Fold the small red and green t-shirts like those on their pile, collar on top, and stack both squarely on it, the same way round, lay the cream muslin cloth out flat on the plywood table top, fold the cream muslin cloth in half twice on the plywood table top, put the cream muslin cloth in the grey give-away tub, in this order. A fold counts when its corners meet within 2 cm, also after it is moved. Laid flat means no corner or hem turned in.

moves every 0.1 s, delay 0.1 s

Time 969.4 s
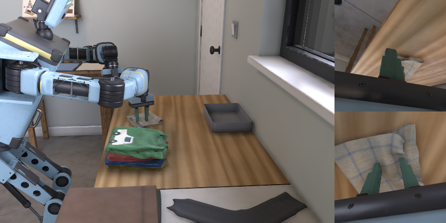C522 R471654604500600500410500457035e449594530 L436633640517591463591500542000e390599727

hold
R499503499499500500504
hold
R500503500500500500500
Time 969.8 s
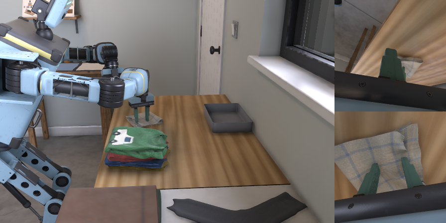C522 R471654604500600500410500457042e449594530 L436633640517591463591500542000e390599727

hold
hold
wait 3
R499497499
R499492499
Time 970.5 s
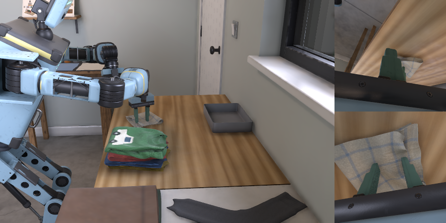C522 R471654603500600500410500457042e449594530 L436633640517591463591500542000e390599727

R500488500
R500486500
R501485499
R503484497
